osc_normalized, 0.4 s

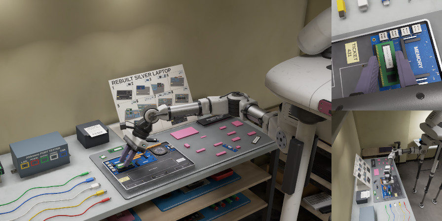R 778 357 51, 5 58 -81, 100 -6 1, 28. Base. Camera -441 1024 962, 73 -52 -44, -59 -81 0

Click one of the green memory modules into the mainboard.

[-0.001, 0.003, -0.050, 0.000, 0.001, 0.014, 0.30, 0.000, 0.000, 0.000]
